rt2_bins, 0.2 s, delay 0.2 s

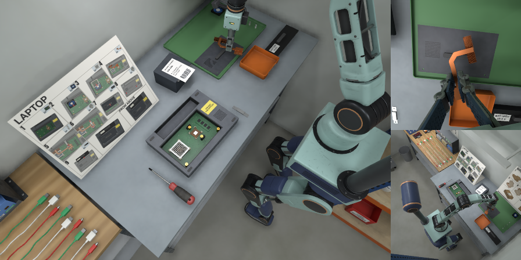R 550 -154 85, -1 0 -100, 36 -93 0, 9. Base. Camera 179 574 884, 27 -36 -89, -79 -61 0

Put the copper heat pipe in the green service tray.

0 138 92 126 128 128 100 255 128 128 128
